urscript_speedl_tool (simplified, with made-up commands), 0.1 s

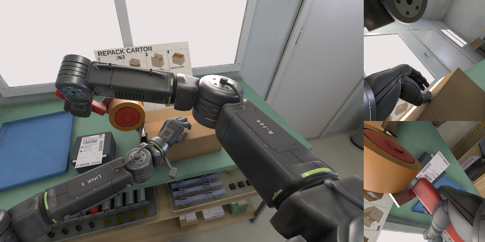R -291 311 450, -35 29 89, -30 87 -40, 6, tips -13 7 100, 19 26 69, 5 25 68, -6 22 66, -16 25 65. L 15 410 415, 45 61 65, -34 79 -51, 10, tips 13 -30 103, 18 -52 105, 3 -53 105, -11 -53 102, -23 -55 92. Base. Head -26 41. Camera 1351, 0 66 75, 100 0 0

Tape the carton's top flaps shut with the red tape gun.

right: speedl(in_tool([0.013, 0.042, 0.014, 0.00, 0.06, -0.13]), a=5)
right: rq_move(246)
right: set_thumb([0.000, 0.000, 0.000])
right: set_index([0.000, 0.000, 0.000])
right: set_middle([0.000, 0.000, 0.000])
right: set_ring([0.000, 0.000, 0.000])
right: set_little([0.000, 0.000, 0.000])
left: speedl(in_tool([0.000, 0.000, 0.000, 0.00, 0.00, 0.00]), a=5)
left: rq_move(121)
left: set_thumb([0.000, 0.000, 0.000])
left: set_index([0.000, 0.000, 0.000])
left: set_middle([0.000, 0.000, 0.000])
left: set_ring([0.000, 0.000, 0.000])
left: set_little([0.000, 0.000, 0.000])
set_base([0.000, 0.000, 0.00])
set_head([0.00, 0.00])
